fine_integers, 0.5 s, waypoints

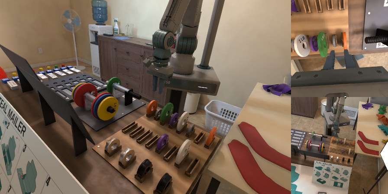R 369 -95 151, -2 0 -100, -45 -89 1, 24. Base. Camera 1057 -20 471, -87 -16 -47, -22 97 7
36926,-9492,15121,30505,-7292,-224,2389,0,0,0

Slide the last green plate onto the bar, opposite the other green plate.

39743,-3662,12067,30561,-7294,-203,2389,1,0,4
